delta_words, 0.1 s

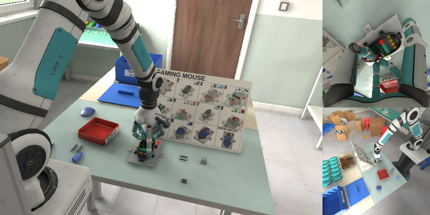R -16 596 786, 0 100 1, -98 0 18, 13, tips 0 -15 133, 90 -29 145, 8 11 133, -8 12 133, -89 -29 145. Base. Camera 659, 3 50 87, 100 -7 0

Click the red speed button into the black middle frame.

R left 1 down 2 tipaway 0 close 13t500513489i500500500m493490492r507489490l500500500 B500500500
